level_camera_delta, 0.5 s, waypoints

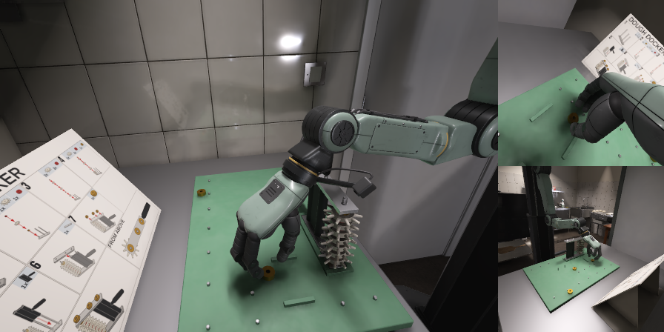R 24 359 307, 0 100 1, -91 0 -42, 35, tips 19 29 148, 30 83 150, 8 83 150, -13 48 80. Base. Camera 422, -2 46 89, 100 4 0

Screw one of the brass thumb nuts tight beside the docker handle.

R498508500499500500501t500500500i500500500m500500500r500499500 B500500500
